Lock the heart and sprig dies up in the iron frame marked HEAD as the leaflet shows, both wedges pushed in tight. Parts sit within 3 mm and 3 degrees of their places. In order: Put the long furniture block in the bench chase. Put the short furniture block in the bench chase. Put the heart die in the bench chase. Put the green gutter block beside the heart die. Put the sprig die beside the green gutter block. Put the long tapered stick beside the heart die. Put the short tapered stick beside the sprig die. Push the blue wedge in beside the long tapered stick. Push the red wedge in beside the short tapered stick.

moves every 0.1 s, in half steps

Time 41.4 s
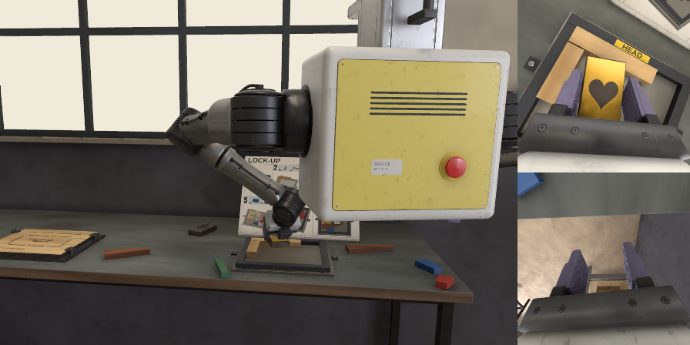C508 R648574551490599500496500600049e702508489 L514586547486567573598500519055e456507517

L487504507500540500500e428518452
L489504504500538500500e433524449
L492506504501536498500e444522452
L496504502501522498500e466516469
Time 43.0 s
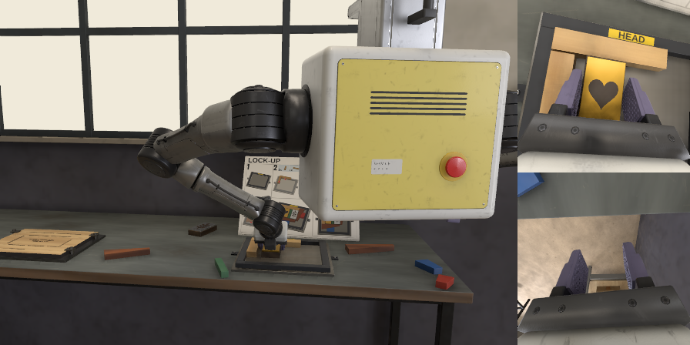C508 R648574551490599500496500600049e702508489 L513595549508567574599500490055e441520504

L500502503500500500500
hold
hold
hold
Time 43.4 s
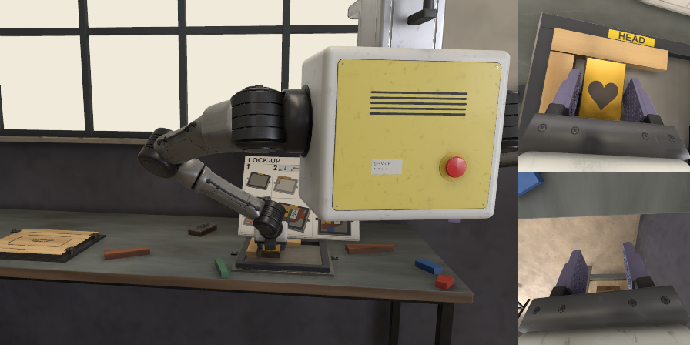C508 R648574551490599500496500600049e702508489 L513595550508567574599500490059e441520504

hold
hold
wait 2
L500480500
L497458498
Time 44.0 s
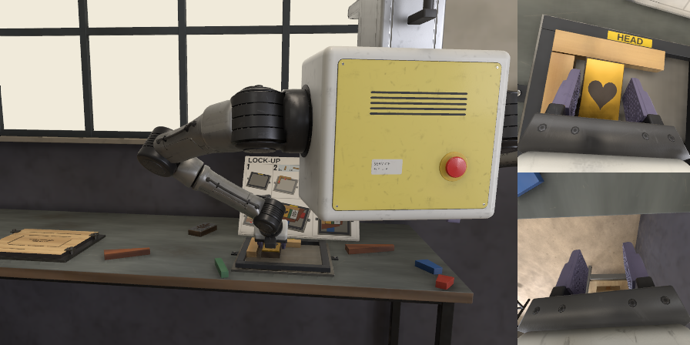C508 R648574551490599500496500600049e702508489 L513592549508567574599500490059e441519504

L487442490500496500500
L475436476500492500471
L460444454500486500500
L443458436500482500500
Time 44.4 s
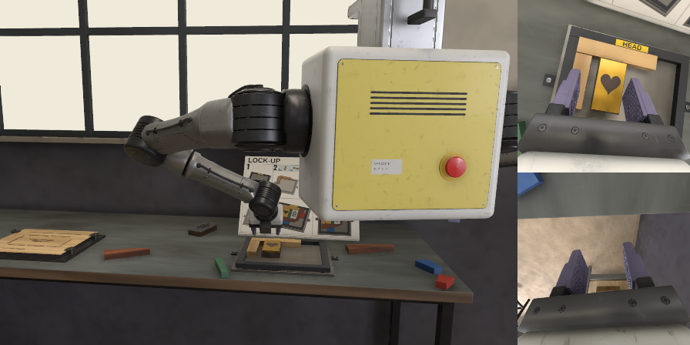C508 R648574551490599500496500600049e702508489 L506580542502567574600500497059e434512499

L432474428499480502500e447488441
L429486425499482502500
L430498424498482499500e446516413
L431508422498480499500
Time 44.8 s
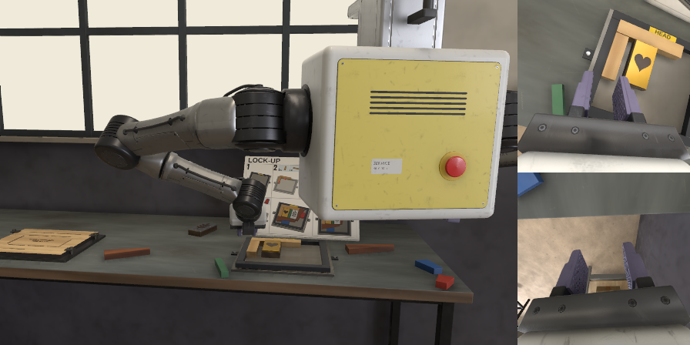C508 R648574551490599500496500600049e702508489 L491577526492568573599499511030e423512484

L432518425500480500500
L436526433500482500500e466520413
L450538447499482502500e477528435
L466542462499482502500
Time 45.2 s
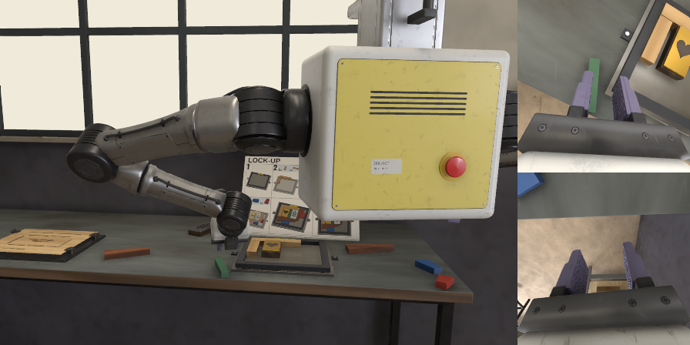C508 R647574551490599500496500600049e702508489 L480583514483568571597500523030e415516467

L483528482500488500500
hold
L497502500
hold
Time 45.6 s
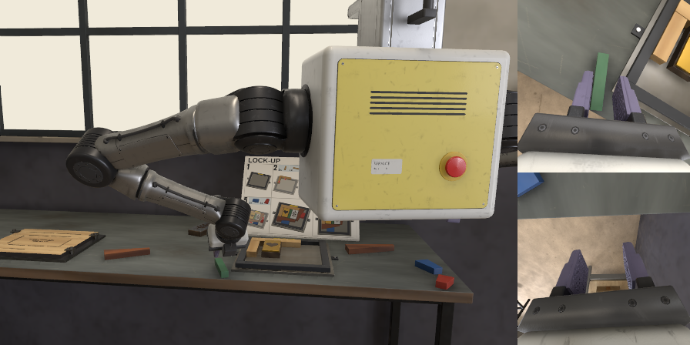C508 R647574551490599500496500600049e702508489 L478586512480568570596500528030e415518466

L500504503500500500505
L495518516
L488534531
L488542529
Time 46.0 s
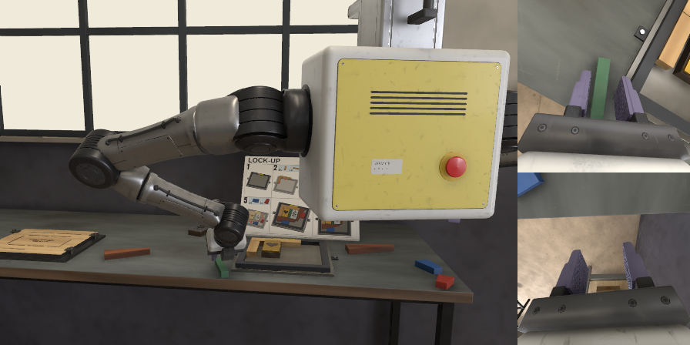C508 R648574551490599500496500600049e702508489 L476591516479568570596500528035e416519467

L494540518
L498530506
L499518502
hold
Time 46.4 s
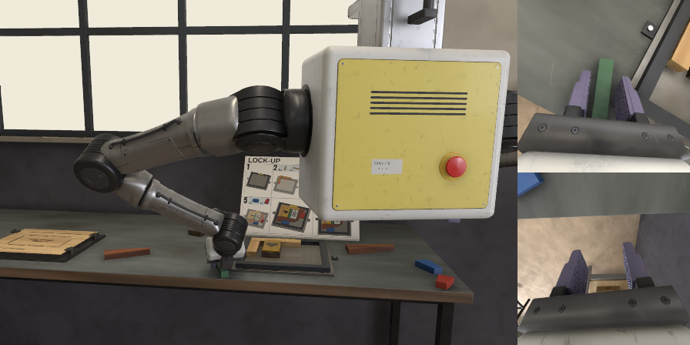C508 R648574551490599500496500600049e702508489 L475597517480568570596500528035e417522469

L500502500
L500500500500500500465
hold
L500500500
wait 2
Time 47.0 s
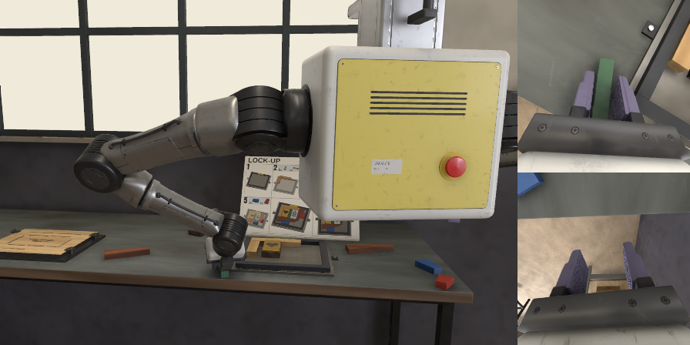C508 R648574551490599500496500600049e702508489 L475597517479568570596500528023e417522469

hold
hold
hold
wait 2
L500486500
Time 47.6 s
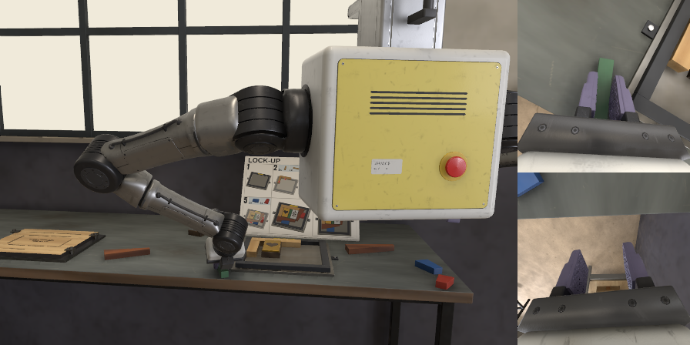C508 R648574551490599500496500600049e702508489 L475597517480568570596500528019e418522469

L503472502
L520458513500504500500
L542454527500508500500e512486537
L567460541500512500500
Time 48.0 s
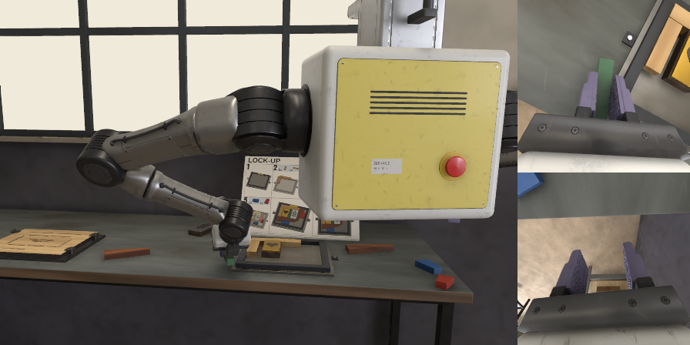C508 R647574551490599500496500600049e702508489 L480589520482568571597500525019e418519471

L582472551500516500500
L590484554500518500500
L591490555500520500500
L593494553500520500500e560508579
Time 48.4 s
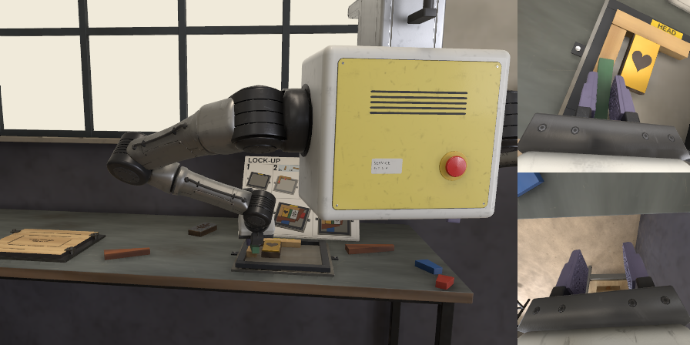C508 R648574551490599500496500600049e702507489 L501585533492568573599500511019e428521488

L593498553500520500500e563504576
L590502554500520500500e564506567
L587506551500518500500e563508559
L576512543500518500500e555506547
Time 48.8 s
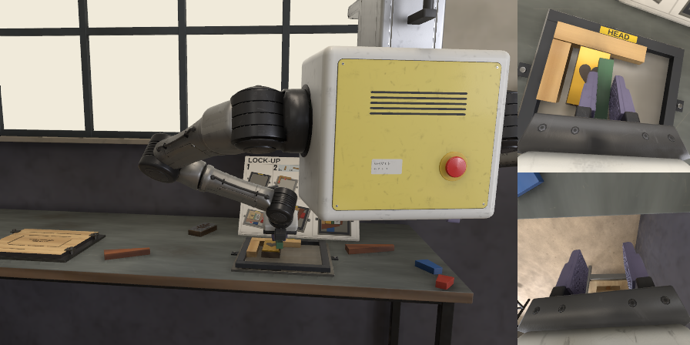C508 R648574551490599500496500600049e702508489 L520586544502568573600500497019e442523503

L560514533500518500500
L531510519500512500500
L509504505
L500500500
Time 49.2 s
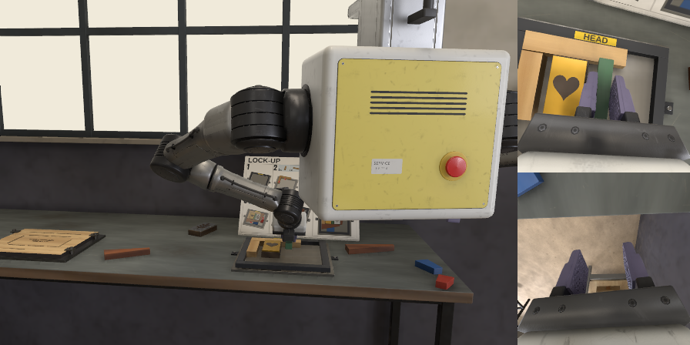C508 R647574551490599500496500600049e702508489 L525587547507568573600500490019e447523507

hold
L500500500
L498508499501500498500
L497516498
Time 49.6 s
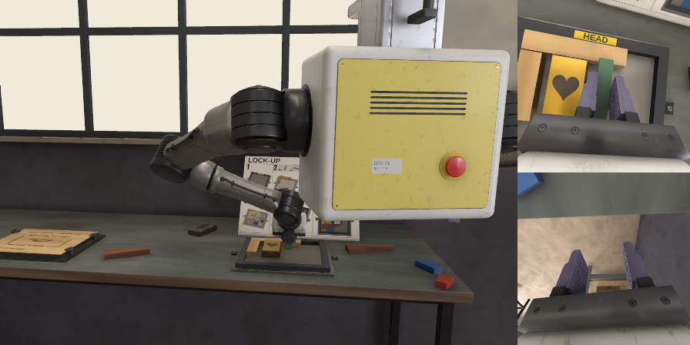C508 R648574551490599500496500600049e702508489 L526588547507568573600500490019e447524507

L498526499
L500530500498502499500
L500524500
L500516500500500500500
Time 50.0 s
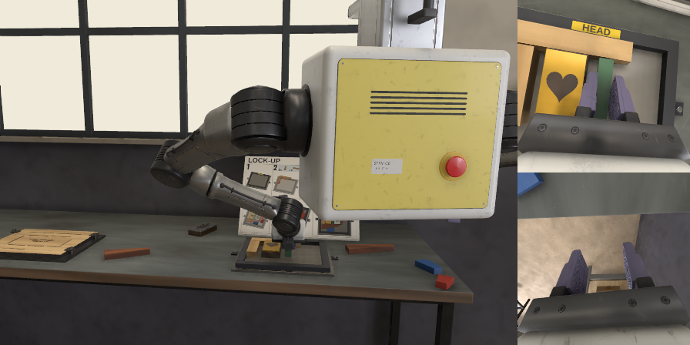C508 R648574551490599500496500600049e702508489 L525593547508568573599499489019e448527506

L499510504
L501506508500500500510
L501502506500500500505
L500500503
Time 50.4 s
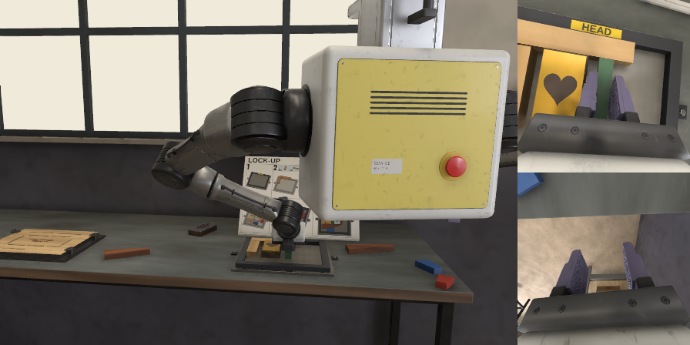C508 R648574551490599500496500600049e702508489 L525595548508568573599499490019e448528506

hold
hold
hold
hold
hold
